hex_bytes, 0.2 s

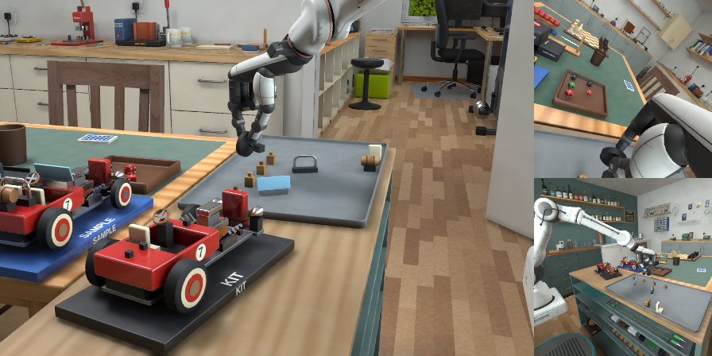R -39 272 1198, -12 99 11, -74 -17 65, 2, tips 21 48 176, 23 80 178, 9 64 89, -15 60 80, -31 59 72. Base. Camera 1137, 0 30 95, 100 -1 0

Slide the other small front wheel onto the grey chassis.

84A7BA7E47C080E8DAFFF800800800800800800800800800800800800800800800800800800
